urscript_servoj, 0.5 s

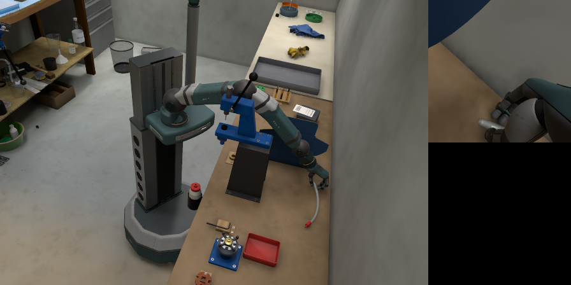R joints -31 59 72 9 -2, 676 381 15, 5 1 -100, 85 53 5, 16, tips 15 32 124, 21 63 125, 4 63 125. Torso joints 616. Base. Camera 1119 -749 1169, -54 52 -66, 64 77 9
servoj([-0.5346, 1.0272, 1.2627, 0.1568, -0.0267])
rq_move(212)
set_thumb([0.015, 0.032, 0.124])
set_index([0.021, 0.063, 0.125])
set_middle([0.004, 0.063, 0.125])
set_torso([0.616])
set_base([0.000, 0.000, 0.0000])

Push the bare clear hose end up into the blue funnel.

servoj([-0.5350, 1.0324, 1.2597, 0.1569, -0.0275])
rq_move(255)
set_thumb([0.015, 0.036, 0.125])
set_index([0.021, 0.059, 0.125])
set_middle([0.004, 0.057, 0.125])
set_base([0.000, 0.000, -0.0003])
